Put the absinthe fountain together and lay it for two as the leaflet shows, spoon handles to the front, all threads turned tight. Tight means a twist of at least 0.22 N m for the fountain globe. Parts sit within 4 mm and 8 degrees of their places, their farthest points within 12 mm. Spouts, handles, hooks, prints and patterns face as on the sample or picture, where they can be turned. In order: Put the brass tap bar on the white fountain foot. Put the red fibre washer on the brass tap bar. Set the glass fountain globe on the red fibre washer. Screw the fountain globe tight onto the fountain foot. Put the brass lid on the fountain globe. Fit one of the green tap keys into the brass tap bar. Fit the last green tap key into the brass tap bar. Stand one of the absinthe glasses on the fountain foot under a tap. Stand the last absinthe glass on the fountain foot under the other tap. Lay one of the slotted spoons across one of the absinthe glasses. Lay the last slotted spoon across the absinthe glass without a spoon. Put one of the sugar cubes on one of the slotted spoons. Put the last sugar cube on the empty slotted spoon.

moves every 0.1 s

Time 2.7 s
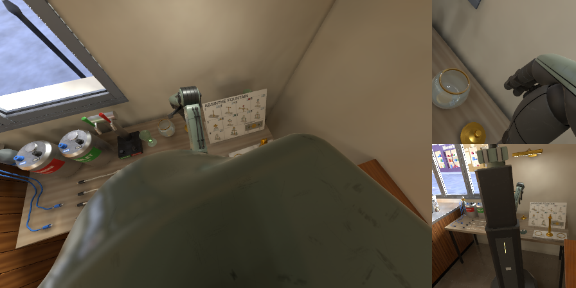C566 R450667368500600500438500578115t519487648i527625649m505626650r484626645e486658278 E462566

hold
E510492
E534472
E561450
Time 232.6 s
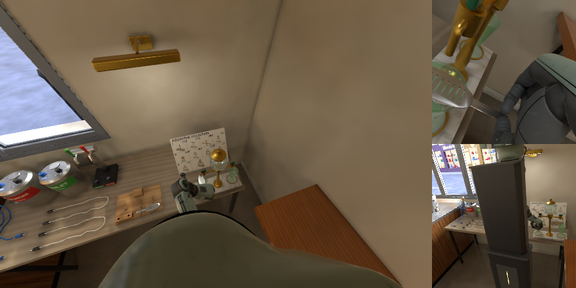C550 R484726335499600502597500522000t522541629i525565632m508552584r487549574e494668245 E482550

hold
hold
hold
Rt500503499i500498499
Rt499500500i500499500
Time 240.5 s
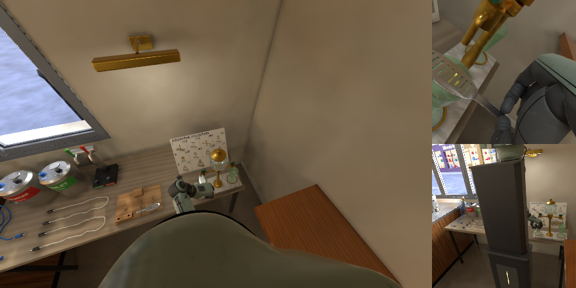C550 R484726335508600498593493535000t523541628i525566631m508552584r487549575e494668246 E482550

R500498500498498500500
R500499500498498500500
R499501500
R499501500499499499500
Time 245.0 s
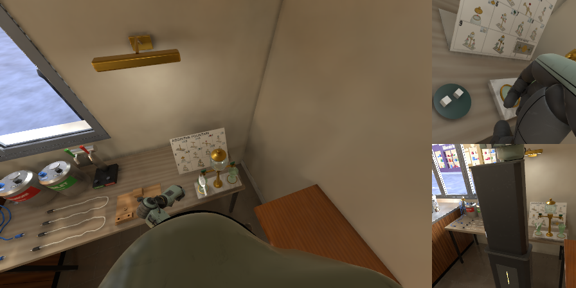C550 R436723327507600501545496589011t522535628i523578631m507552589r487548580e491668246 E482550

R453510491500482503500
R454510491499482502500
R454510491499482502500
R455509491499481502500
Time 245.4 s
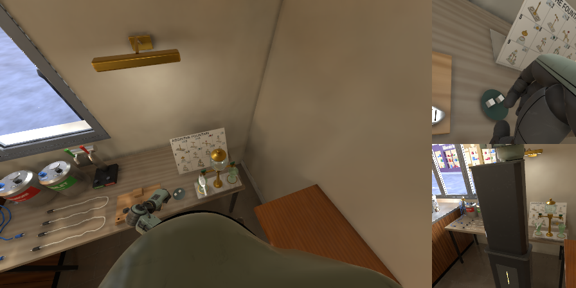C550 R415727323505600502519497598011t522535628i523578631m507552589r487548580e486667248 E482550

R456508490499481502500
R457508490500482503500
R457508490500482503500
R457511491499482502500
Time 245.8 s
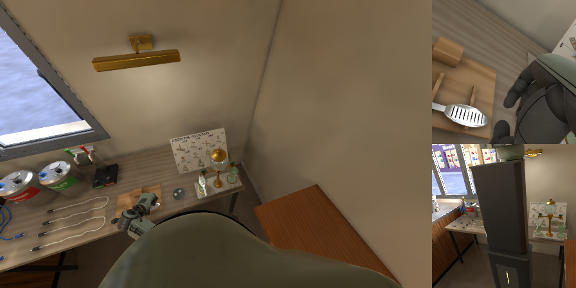C550 R396731318502600502491498600011t522535628i523578631m507552589r487548580e480667250 E482550

R458516492499483502500
R465520495500486502500
R475522498500491502500
R485518499499495502500
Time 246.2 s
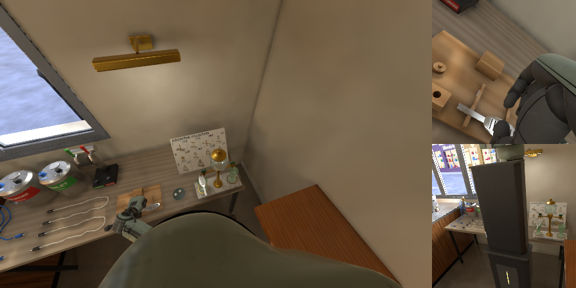C550 R381739316500600502471498596011t522535628i523578631m507552589r487548580e471665253 E482550

R492512499
R497506500
hold
R500500500500500500500
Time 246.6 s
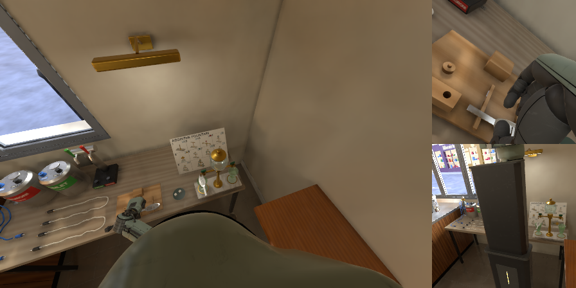C550 R379742316499600501469498595011t522535628i523578631m507552589r487548580e469664254 E482550

hold
hold
R497503501500501500500
R493505501500502500500
R488508502500502500500
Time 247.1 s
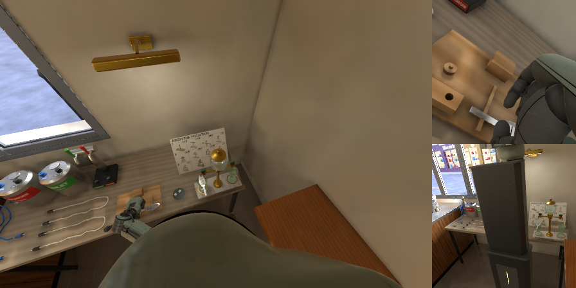C550 R376744316499600501471499596011t522535628i523578631m507552589r487548580e467663255 E482550

R485511502500503500500
R484515502500503500500
R485517502501503500500
R490517501
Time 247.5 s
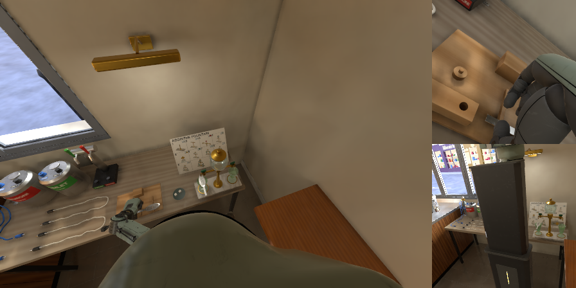C550 R370751317500600502475498597011t522535628i523578631m507552589r487548580e456659258 E482550

R495515500500501500500
R498514500
R499512500
R500509500
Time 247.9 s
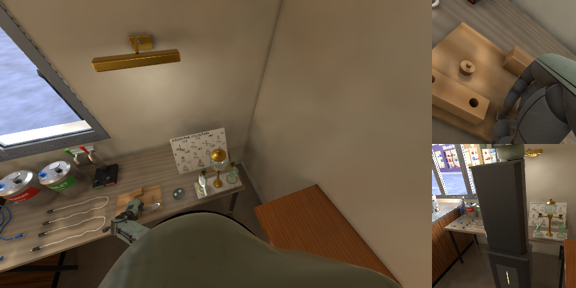C550 R369757317500600502476498597011t522535628i523578631m507552589r487548580e449655261 E482550

R500506500
R500503500
hold
hold
Rt500503500i501496500
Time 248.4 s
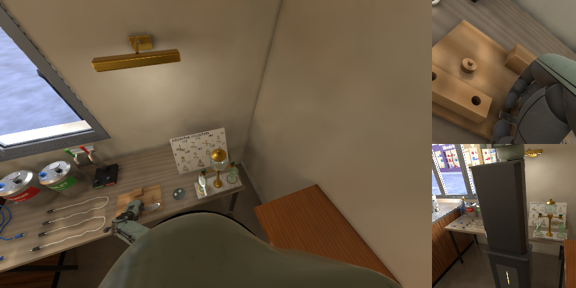C550 R369758317500600502476498597011t522535628i523578631m507552589r487548580e448655261 E482550

Rt500505500i501495500
Rt500504500i501495500
Ri500495500
Rt500501500i500495500
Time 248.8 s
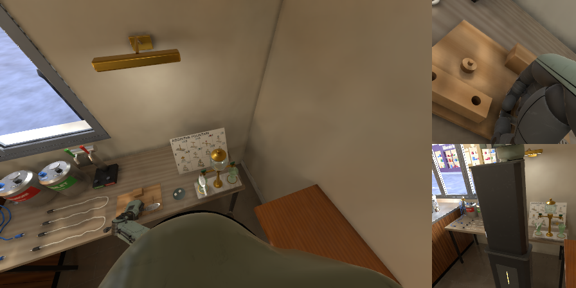C550 R369758317500600502476498597003t522539629i524571631m507552589r487548580e448655261 E482550

Rt500501500i500495500
Rt500503500i501495500
Rt500504500i501495500
Rt500501500i500497500
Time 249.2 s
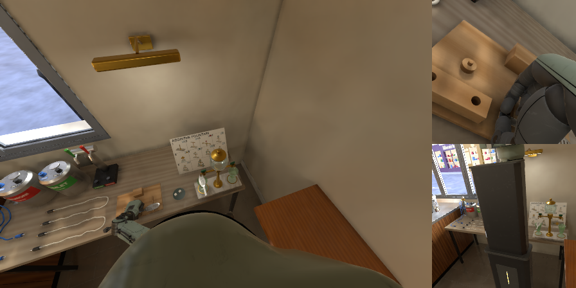C550 R369758317500600502476498597000t522541629i525566632m507552589r487548580e448655261 E482550

Rt500501499i500498498r500500499
Rt500503498i500497497m501500497r500500497
Rm501500496r500500496
Rt501504498i501496498m500500496r500500496
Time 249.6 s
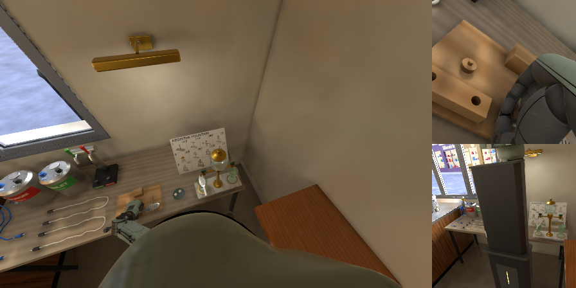C550 R369758317500600502476498597000t522541629i525566630m508552586r487549576e448655261 E482550

Ri501496499m500500496r500500497
Rm500500496r500500497
Rm500500497r500501497
Rm500501497
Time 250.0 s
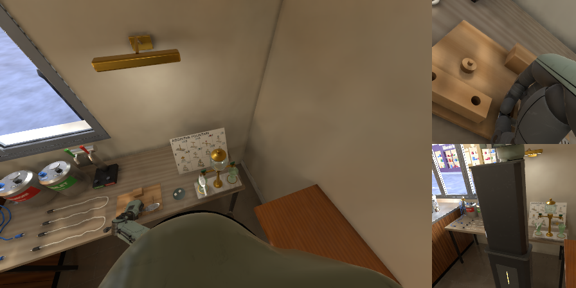C550 R369758317500600502476498597000t523541629i525566631m508552581r487549572e448655261 E482550

R500498500
R500495500r500501499
R500490500
R501484500
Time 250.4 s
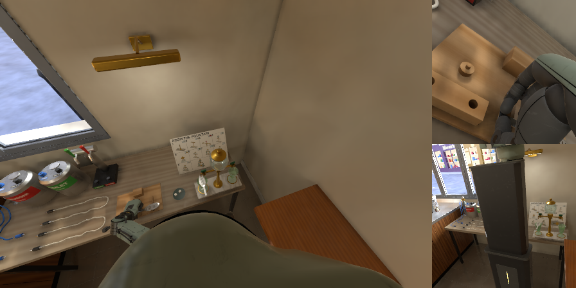C550 R369755317500600502476498597000t523541629i525566631m508553580r487550571e450656260 E482550

R503480500499499500500
R506479500498497500500
R513479499497496500500
R519480498496496500500
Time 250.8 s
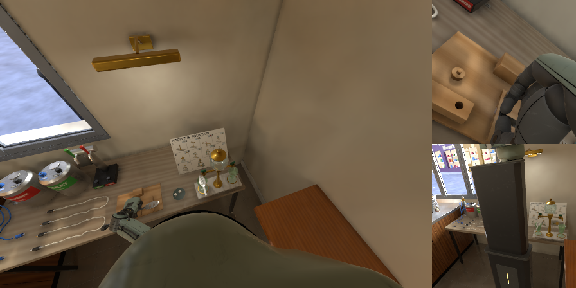C550 R373745316499600498472501596000t523541629i525566631m508553580r487550571e460660258 E482550

R524481497495496500500
R529481496493496499500
R535481496492496499500
R540481495491496499500
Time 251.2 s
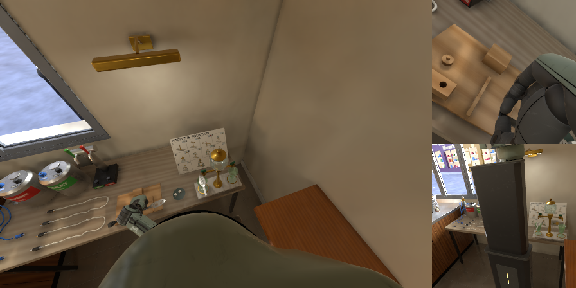C550 R387737314500599488466511593000t523541629i525566631m508553580r487550571e474665254 E482550

R546481495491496498500
R549480495491495498500
R550480495490495498500
R550481496491496497500
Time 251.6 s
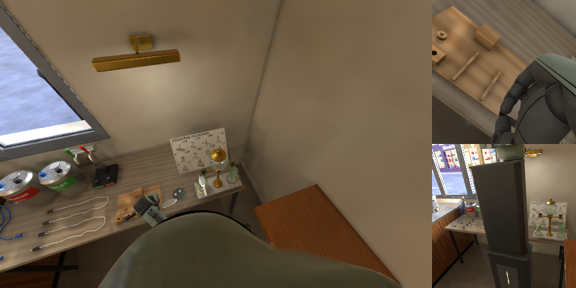C550 R408727311504597475459524588000t523541629i525566631m508553580r487550571e488668248 E482550

R550481497492496496500
R550481497492496496500
R550480498493496496500
R550480499494496496500
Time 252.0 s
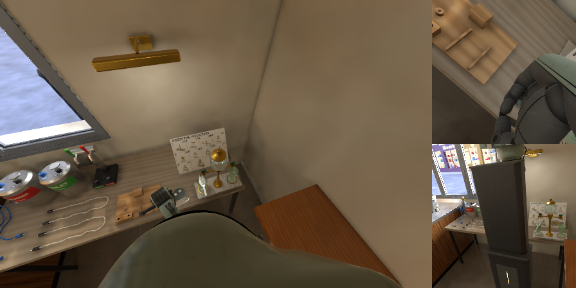C550 R430718310509594466455535582000t523541629i525566631m508553580r487550571e496668242 E482550

R551481500494496495500t501505498m500501498r500501498
R551482501495496495500
R551483502496496495500
R552485503497495495500m500500498r500500498
